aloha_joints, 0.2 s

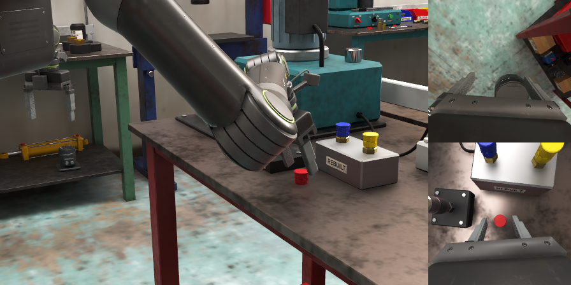R joints -6 45 112 28 -83 49, 421 -478 41, 33 -23 -91, -57 -82 0, 55. L joints 45 9 59 11 -103 6, 641 234 53, 0 0 -100, 0 -100 0, 110. Torso joints 828. Camera -695 -695 405, 91 32 -27, 32 -95 -3
[0.778, 0.162, 1.034, 0.190, -1.792, 0.106, 1.00, -0.113, 0.790, 1.948, 0.485, -1.443, 0.849, 0.50, 0.828]

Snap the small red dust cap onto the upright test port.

[0.778, 0.162, 1.034, 0.190, -1.792, 0.106, 1.00, -0.105, 0.745, 1.895, 0.442, -1.412, 0.809, 0.50, 0.828]
